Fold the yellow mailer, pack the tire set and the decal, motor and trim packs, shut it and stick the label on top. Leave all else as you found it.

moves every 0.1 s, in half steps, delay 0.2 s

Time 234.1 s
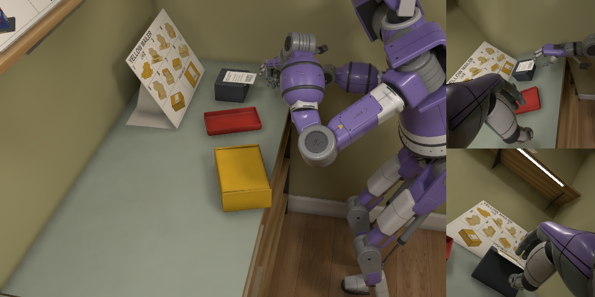C538 R530756682421557521445418514036t515521624i523572625m506572625r490540566e654744652 L536719603500600500546500411043t515482624i524424625m506424625r490460566e551711519

R462508506t500505500i500496500m500494500
R464504507t500504500i500496500m500494500
R467500509t500504500i500496500m500495500
R470500508t499504500i500496500m500494500
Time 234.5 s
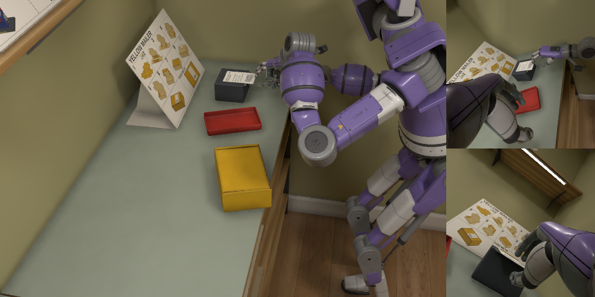C538 R525757683421557521445418515027t515526624i523568625m506567626r490540566e649746652 L536719603500600500546500411043t515482624i524424625m506424625r490460566e551711519

R481498505t499504500i500495500m500494500
R492500502t500504500i500495500m500494500
Rt500504500i500495500m500494500
Rt500504500i500495500m500494500
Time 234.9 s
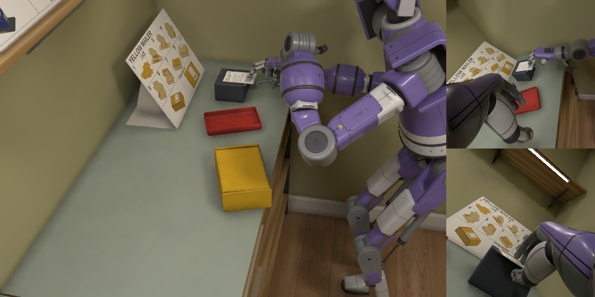C538 R519757685421557521445418515016t515531624i523563625m506560626r490540566e643748654 L536719603500600500546500411043t515482624i524424625m506424625r490460566e551711519

Rt500504500i500495500m500499499
Rt500505500i500495500
Rt500505500i500495500
Rt500505500i500499500
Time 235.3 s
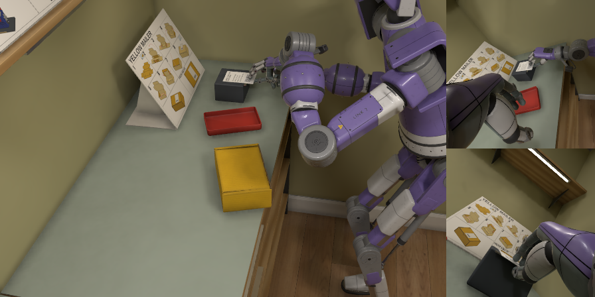C538 R519757685421557521445418515006t515536624i524557625m507556627r490540566e642748654 L536719603500600500546500411043t515482624i524424625m506424625r490460566e551711519

Rt500506500i500500499
R498498499t500506498i499495498m500497499
R500482500t501508496i499492497m500496498r500500498
R503462499t501509496i498491498m499494498r500500497
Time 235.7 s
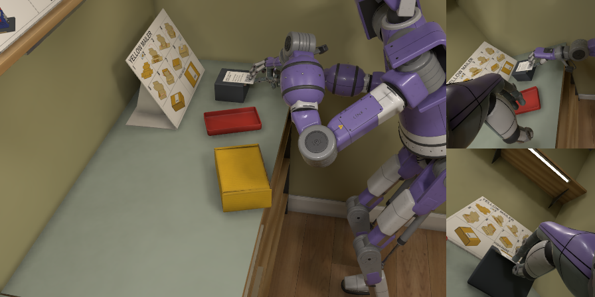C538 R519757685421557521445418515004t515538625i524556626m506557625r490540566e643748654 L536719603500600500546500411043t515482624i524424625m506424625r490460566e551711519

R514444496t501508497i498491498m499494498r500500497
R522432494t501509497r500500497
R530424492t502510497m500495498r500500497e512498475
R533424491t502512496r500500497e514498476
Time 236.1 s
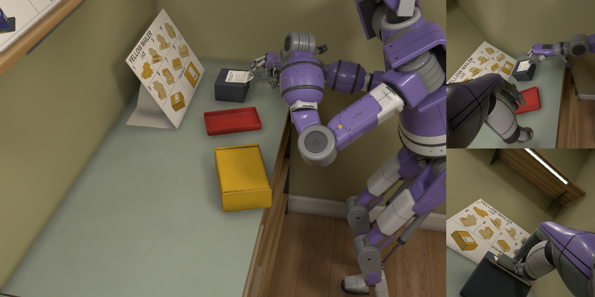C538 R520750685421557521445418515000t515541624i524552625m506554625r490540563e643748652 L536719603500600500546500411043t515482624i524424625m506424625r490460566e551711519

R522452494t502513495i498494497m500494497r500500497e510498487
R508480498e504500498
R500498500500500500500i498493497r500501498
hold
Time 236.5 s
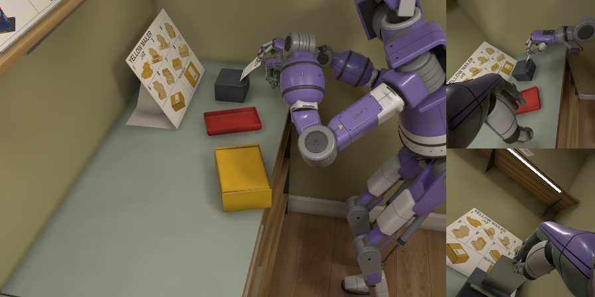C538 R526737683421557521445418515000t515541624i524552626m506554625r490540560e646748648 L536719603500600500546500411043t515482624i524424625m506424625r490460566e551711519

hold
R499500497t502512496r500501499
R495500493500498500500
R488502484500496500500
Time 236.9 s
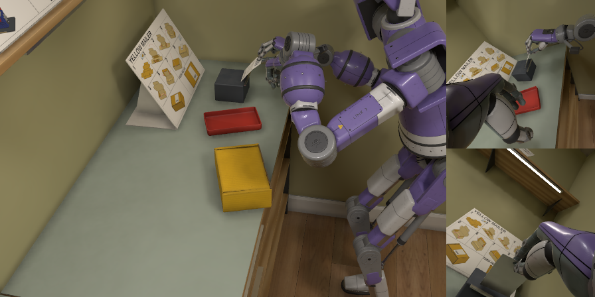C538 R526736683421557521444418515000t515542624i523552625m507554625r490541557e646748648 L536719603500600500546500411043t515482624i524424625m506424625r490460566e551711519

R485504475500492500500r500501499
R482506464500490500500e496500511
R478508455500488500500e492500514
R472508444500486500500e488502512
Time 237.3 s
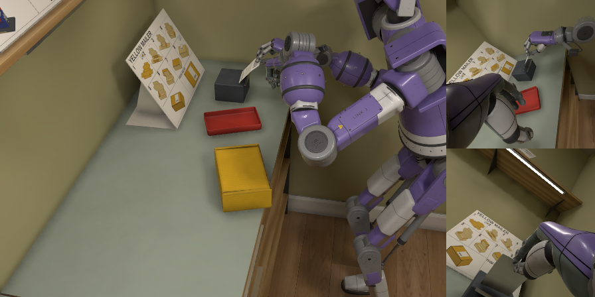C538 R524736680420557519444418513000t515542624i523552626m507554625r490542556e645748648 L536719603500600500546500411043t515482624i524424625m506424625r490460566e551711519

R471510434500484500500e486502513
R472510426500482500500e485502514
R473512415498480499500e483504513
R476514410498480499500e482504510
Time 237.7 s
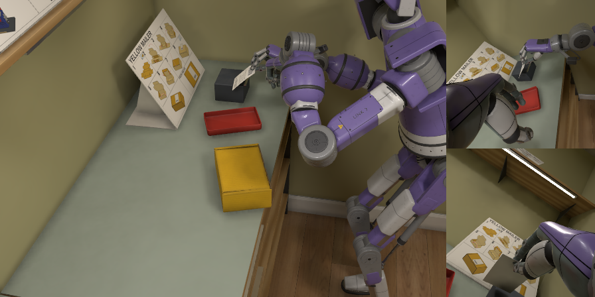C538 R519738668419557511443418508000t515542624i523552626m507553625r490543556e643748650 L536719603500600500546500411043t515482624i524424625m506424625r490460566e551711519

R481514406500480500500e483502509
R490512413500484500500e490500506
R498510427500490500500e496500502
R505508445500494500500e501500498
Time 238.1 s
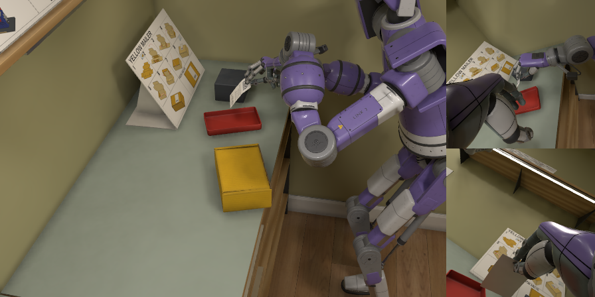C538 R513741649418558500442418500000t515542624i523552626m507553625r490543556e639749652 L536719603500600500546500411043t515482624i524424625m506424625r490460566e551711519

R507506456e505500496
R511502465500500500500e507500495
R514500471500504500500t500512496e511498497
R516500477498506499500e512496500
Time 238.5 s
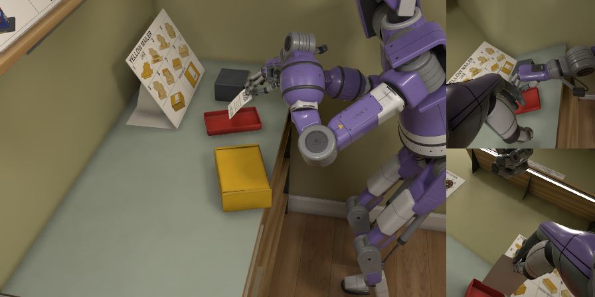C538 R514742637418558496442418497000t515542624i523552626m507553625r490543556e639749651 L536719603500600500546500411043t515482624i524424625m506424625r490460566e551711519

R516496484500508500500e509496508
R518496490500510500500e505494524
R520494493500512500500e497492549
R523490497500514500500e481486577
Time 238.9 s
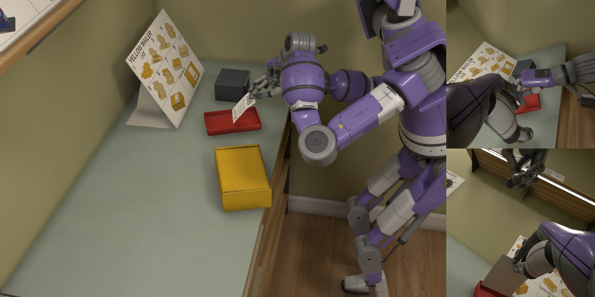C538 R517742631418558499442418500000t515542624i523552626m507553625r490543556e641749651 L536719603500600500546500411043t515482624i524424625m506424625r490460566e551711519

R522488501500516500500e462482593
R523486504499518502500e447478594
R526486506500520500500e439476585
R529484510500522500500e435476568
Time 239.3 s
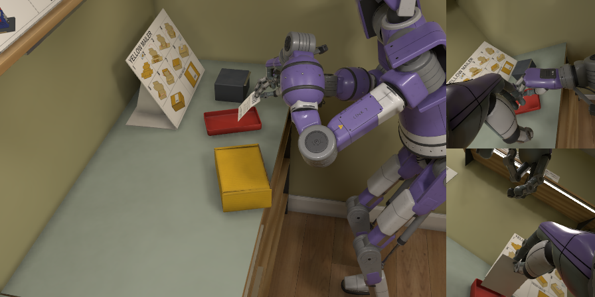C538 R522741630419558508442418505000t515542624i523552626m507553625r490543556e638746665 L536719603500600500546500411043t515482624i524424625m506424625r490460566e551711519

R533484515500524500500e434478554
R538482518501526498500e431480543
R542480520501528498500e433484528
R547486495e442490512
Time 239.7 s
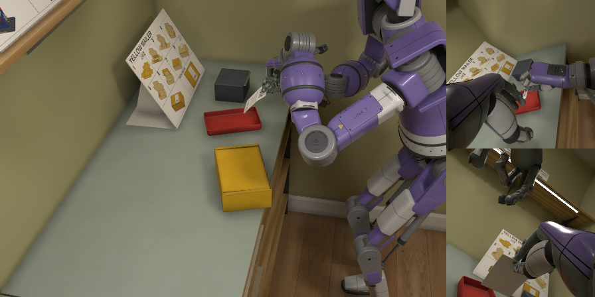C538 R528737633420557520445418515000t515542624i523552626m507553625r490543556e625741680 L536719603500600500546500411043t515482624i524424625m506424625r490460566e551711519

R549510415501478498500e467504490
R538526348501442498500m499493496e492516474
R514532341501430498500e502518473
R489530373499438497500e504512481
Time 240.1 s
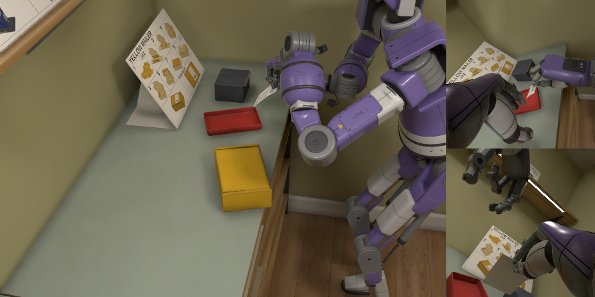C538 R538735629421557525446418517000t515542624i523552626m507553625r490543556e614739684 L536719603500600500546500411043t515482624i524424625m506424625r490460566e551711519

R477532392499444497500e499510481
R474526390498450499500e475512471
R474510406498470499500e438512464
R476492430498492499500e412504460
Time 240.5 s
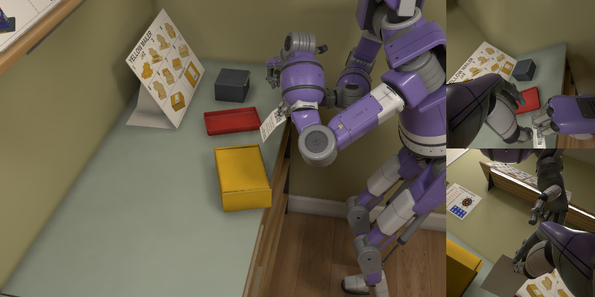C538 R538741602418557493443418495000t515542624i523552626m506553624r490543556e614742678 L536719603500600500546500411043t515482624i524424625m506424625r490460566e551711519

R477484452500506500500e405496461
R480480463500508500500e408488460
R481478466501508498500e413482458
R480478467501508498500e417478456
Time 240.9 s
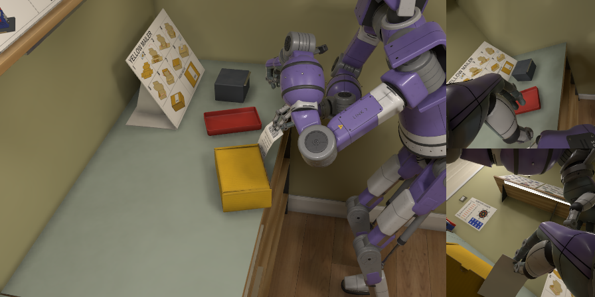C538 R532741584420557481445418487000t515542624i523552626m506553624r490543556e599743670 L536719603500600500546500411043t515482624i524424625m506424625r490460566e551711519

R480478470501508498500e421474456
R483476474500508500500e429470459
R484474477500508500500e437468461
R485476478e444468465
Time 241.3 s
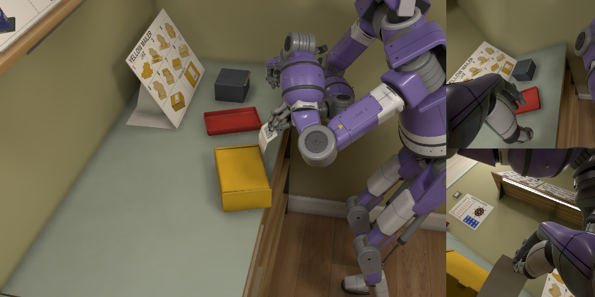C538 R528737577419557486444418490000t515542624i523552626m506553624r490543556e581739662 L536719603500600500546500411043t515482624i524424625m506424625r490460566e551711519

R486478480501504498500e449468468
R487480483500504500500e456468472
R489482487500504500500e463470476
R491482488e470472480
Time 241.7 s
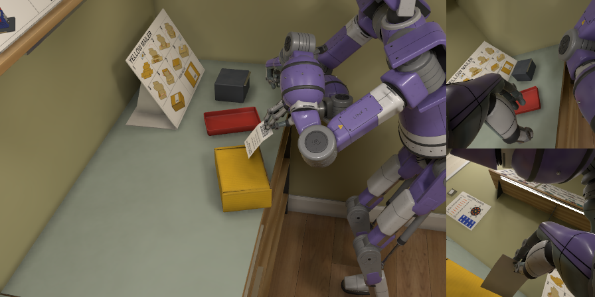C538 R525732573419557490443418493000t515542624i523552626m506553624r490543556e569732655 L536719603500600500546500411043t515482624i524424625m506424625r490460566e551711519

R493486492e474476485
R495488493e481482489
R496492495e487488490
R498494496500502500500e492490493
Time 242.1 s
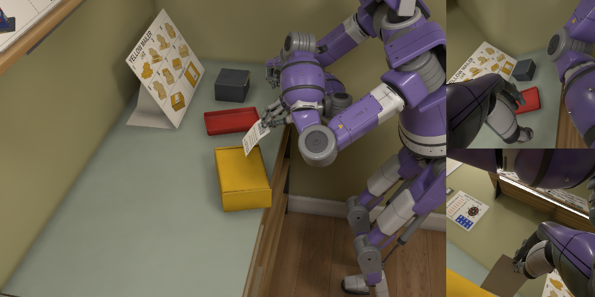C538 R523728570418557491443418494000t515542624i523552626m506553624r490543556e562726651 L536719603500600500546500411043t515482624i524424625m506424625r490460566e551711519

hold
Ri499493498
R500500500
hold
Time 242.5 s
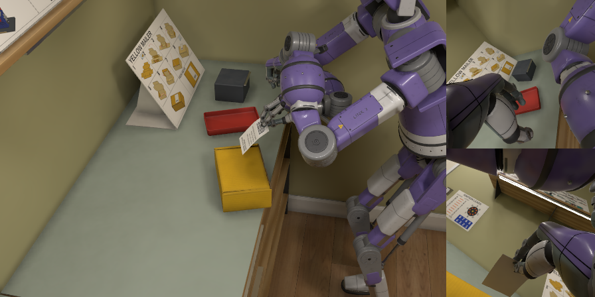C538 R522727570418557492443418494000t515542624i523552626m506553624r490543556e560724649 L536719603500600500546500411043t515482624i524424625m506424625r490460566e551711519

R498500499 L500498500t500499500i500501500m500501500
R472502488498498499500e506510497 L488474481t500493500i500507500m500506500
R436506472498496499500e503508490 L470438457500498500500t500489500i500511500m500511500
R424522467 L459414439t500493499i499503500m500503500r500500499
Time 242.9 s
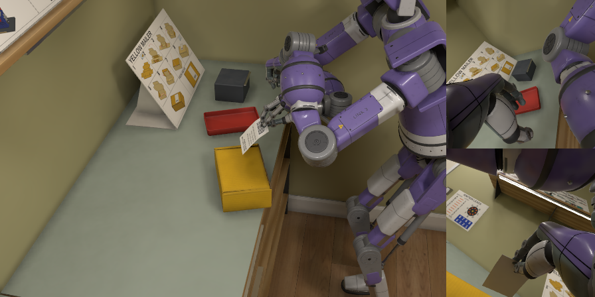C538 R522727570418557492443418494000t515542624i524552626m506553624r490543556e560724649 L536719603500600500546500411043t515482624i524424625m506424625r490460566e551711519

R434538475500498500500 L457408435500498500500t499500500i500501500m501500500r499500500
R461536487 L459414435500498500500t500498500i500503500m500503500r499500500
R484518495 L460418430t501490497i499508498m500507498r500500499
L460444418500496500500t500501500i500501500m500501500r501500500
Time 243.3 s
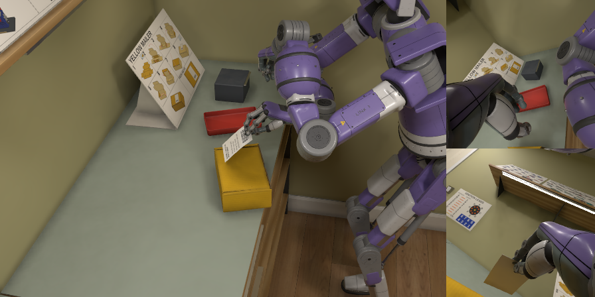C538 R510730565419558491443418494000t515542624i524552626m506553624r490543556e561726646 L529706594500600500547500412026t515473624i524432626m506431625r490460566e548702513

L463480404t499500500i500501500m500500501
L466516396498496499500t500490498i499505499m500505499r500500499
L472542398498496499500t500500501i500501500m500502500r500500501
L477556401500496500500t501494499i500504500m500504499r500500499
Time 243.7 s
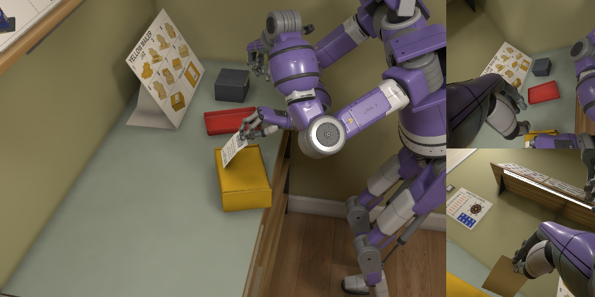C538 R506734564419557490443418494000t515542624i524552626m506553624r490543556e561726646 L520692575500600500549501413022t515471624i524435625m506434625r490460566e551695504

L477558401500496500500t500506502i501497501m500498501r500500501
L477558401500496500500
L477560401498496499500
L475564411497496501500
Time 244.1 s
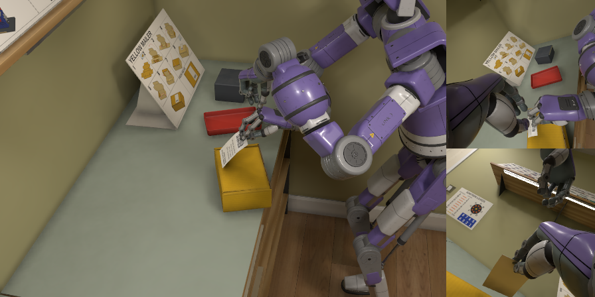C538 R506734563419558490443418494000t515542624i524552626m506553624r490543556e561726646 L514702554500600501552501414013t516466623i523439625m506438624r490460565e564700490

L471572423499494502500
L468580449
L465582477498496499500
L462586501498496499500
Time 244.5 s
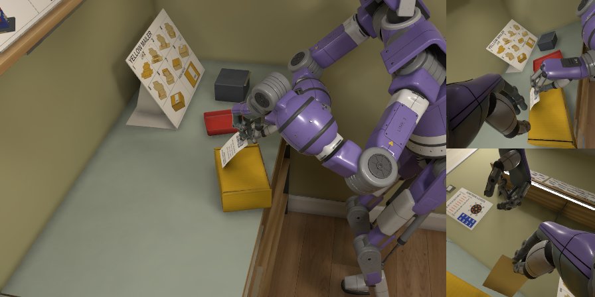C538 R506734563419558490443418494000t515542624i524552626m506553624r490543556e561726646 L509713536500600500554500416019t515470625i524436625m506436625r490460566e575703482

L461582515499496502500
L463582520499496502500
L466578519500496500500
L475554515
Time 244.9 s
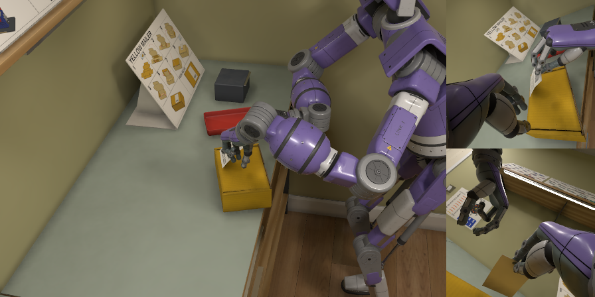C538 R506734564419558490443418494000t515542624i524552626m506553624r490543556e561726646 L500733533500600500557500418019t515470625i524436625m506436625r490460566e576709486

L489524507499498502500
Ri498493497m500494497
hold
hold
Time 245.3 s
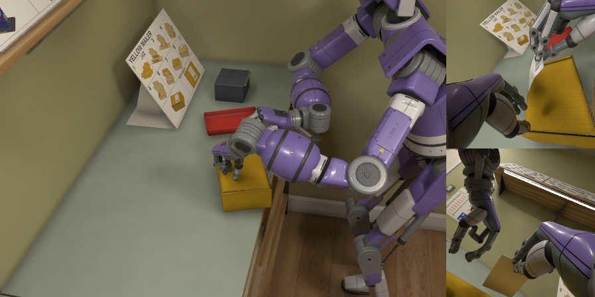C538 R506734564419558490443418494000t515542624i524552626m506553624r490543556e561726646 L495745536501600500558500419019t515470625i524436625m506436625r490460566e574714490

R498514499500494500500
R497532498500488500500
R501540498500488500500e503500518
R507534500500492500500 L499500502
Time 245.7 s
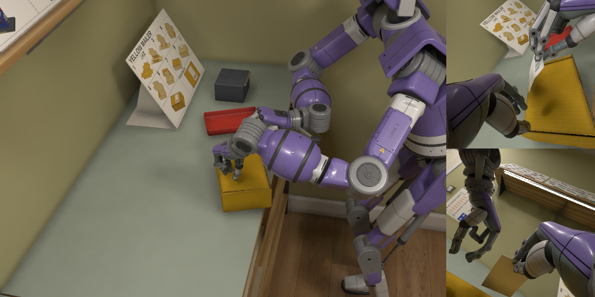C538 R506735563419557489443418493000t515542624i524552626m507553625r490543556e561726647 L495745536500600500558500419019t515470625i524436625m506436625r490460566e574714490

R512528503 L497502526
R517528503 L493506559
R517528503 L489508582500498500500
R516528505 L487510585
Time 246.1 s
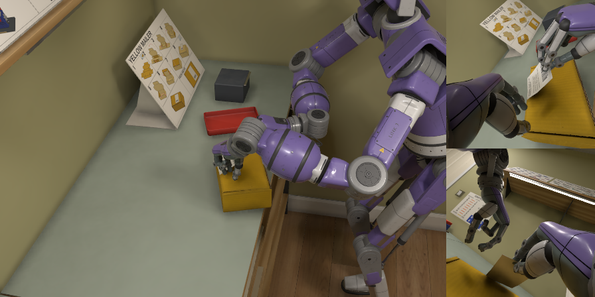C538 R507741563420557484444418489000t515542624i524551626m507553625r490543556e562727649 L495745536500600500559500419019t515470625i524436625m506436625r490460566e573714491

R514530504 L491518578
R514532504 L496528570
R509522501 L500538551
R504510500 L502540529
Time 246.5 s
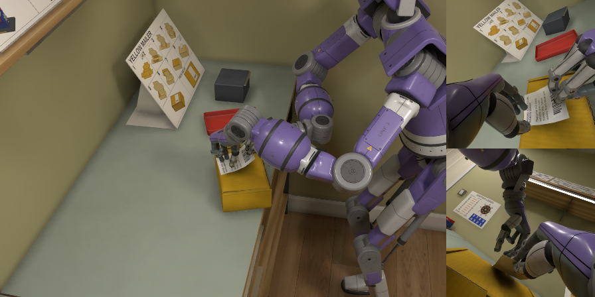C538 R511747564420557484444418489000t515542624i524551626m507553625r490543556e565730649 L493747553500600500559500419019t515470625i524436625m506436625r490460566e567718500

L501538514
L500530504
L500520500
hold
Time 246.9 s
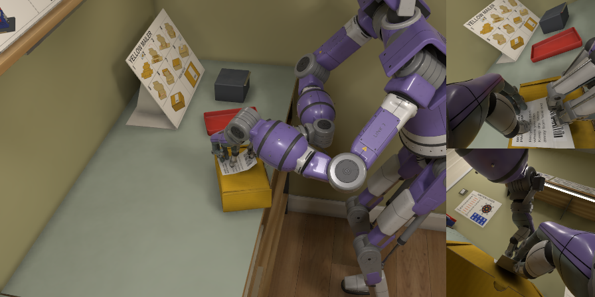C538 R512751564420557484444418489000t515542624i524552626m507553624r490543556e567731649 L493755562500600500559500419019t515470625i524436625m506436625r490460566e567722504

Rt502512495 Li500499500m500498501
hold
Rt502511496i498493498m499495498
Rt501505499i499497499m499498499
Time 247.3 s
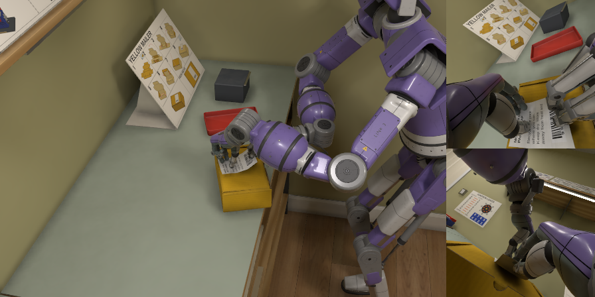C538 R512751564420557484444418489000t515541624i524552626m507553624r490543556e567731649 L493756562500600500559500419019t515470624i524437625m506437625r490460566e567722505

Rt499500500i500501500m500501500 Li500499501
Rt500499500 L501516498t500501500m500497501
Rt500499500i500502500m501502500 Li500498501
Rt500498500i500502500m500503500
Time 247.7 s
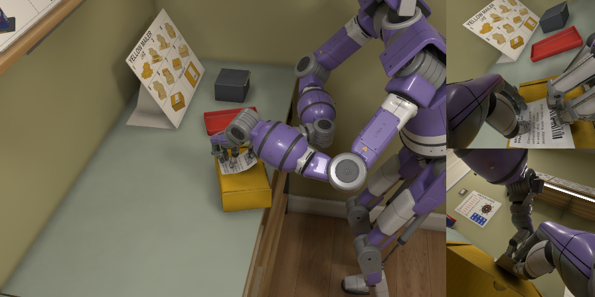C538 R512751564420557484444418489000t515540625i524552626m506553625r490543556e567731649 L493756562500600500559500419019t515471624i524436625m506437625r490460566e567722505

Rt500496500i500504500m500504500
Rt500492500i500508500m500507501r500498504
Rt501492500m500505501r500497506
Rt501493499r500497507 Li500497501m501497502
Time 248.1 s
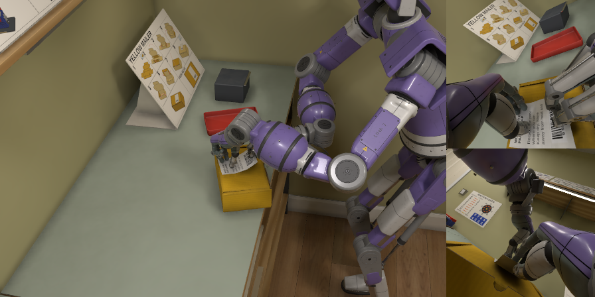C538 R512751564420557484444418489003t514538624i524555626m507556624r490543556e567731649 L493756563499600500559501419020t515471624i524437625m506436625r490460566e567722505

Rr500499506
Lt499500500i500496501
Ri500499499
Rt500501500
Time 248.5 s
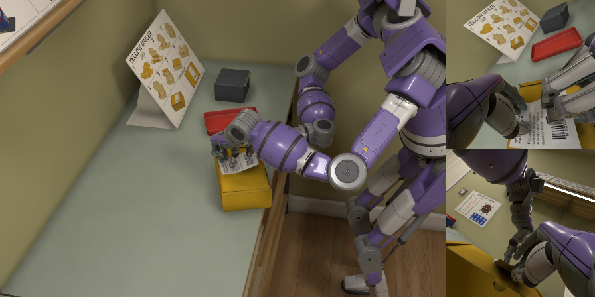C538 R512751564420557484444418489017t515529624i524562626m507561625r490540564e567731649 L493756563499600500559501419019t515471624i524437625m506436625r490460566e567722505

Rr500500501 Lt500499500i500495500
R504500500t500502501e496496500 Lm500496502
R509500501t500502501
R512500503
